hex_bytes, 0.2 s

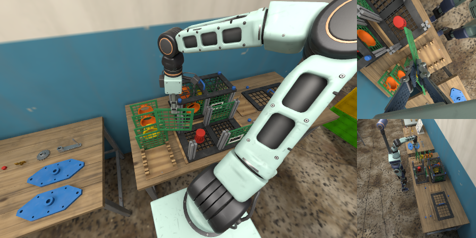R -20 451 437, -1 100 0, 1 0 -100, 4. Base. Head -20 50. Camera 819, 0 77 64, 100 0 0

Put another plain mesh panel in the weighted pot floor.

A9E70C7BA7FF8009E4FFF800800800800800
